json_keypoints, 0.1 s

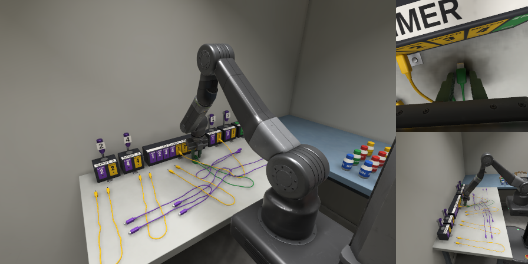R 648 -38 15, 19 -3 -98, -15 -99 0, 27. Base. Camera -173 452 585, 78 -48 -40, -53 -85 -2
{"arm": {"points": [624.9, -33.7, 133.1, 651.7, -14.4, 15.3, 644.5, -60.6, 15.4]}, "base": [0.0, 0.0, 0.000]}

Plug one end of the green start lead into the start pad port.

{"arm": {"points": [623.5, -34.0, 134.2, 649.0, -27.4, 16.7, 645.9, -47.2, 16.6]}, "base": [0.0, 0.1, 0.000]}
